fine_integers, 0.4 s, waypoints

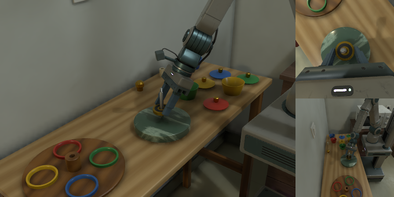R 391 309 74, 23 44 -87, 89 -46 0, 55. Camera -190 932 574, 63 -61 -48, -71 -70 -5
39054,30881,7360,-23948,-14570,-6430,5526

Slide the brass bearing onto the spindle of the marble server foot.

39010,30759,4455,-23919,-14583,-6461,4525
